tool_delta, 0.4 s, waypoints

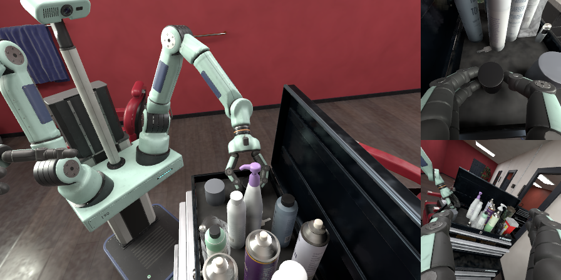R -391 295 358, 99 7 -10, -6 -41 -91, 152, tips 0 -92 177, 15 90 178, -15 90 178. L 95 585 536, 6 67 -74, -100 0 -8, 44, tips 0 35 176, 15 -31 178, -15 -32 178. Camera 1682, -4 58 81, 100 7 0

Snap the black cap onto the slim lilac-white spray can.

R500500500 L548498472502500498485t500493498i500505499m500506498
